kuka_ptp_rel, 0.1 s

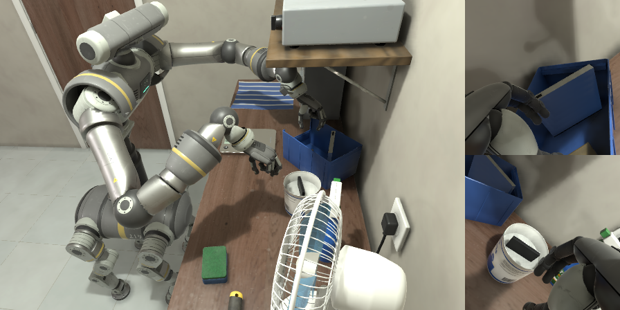R joints 69 51 -35 117 46 -91 42, 641 -240 173, 0 0 -100, 100 0 0, 31, tips 12 18 104, 20 61 105, 5 61 105, -8 34 55, -18 33 50. L joints 106 26 -86 76 68 -54 51, 781 28 153, -4 -26 -96, -99 16 -1, 43, tips 13 -12 104, 20 -67 105, 5 -67 105, -8 -34 56, -18 -33 50. Torso joints 178. Camera 697 -912 763, -17 77 -61, 99 15 -8

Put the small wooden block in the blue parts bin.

R: PTP_REL {A1 -0.04, A2 -0.01, A3 -0.02, A4 -0.16, A5 0.00, A6 0.12, A7 -0.09}
L: PTP_REL {A1 0.99, A2 2.19, A3 0.09, A4 5.47, A5 -0.81, A6 -1.97, A7 3.36}
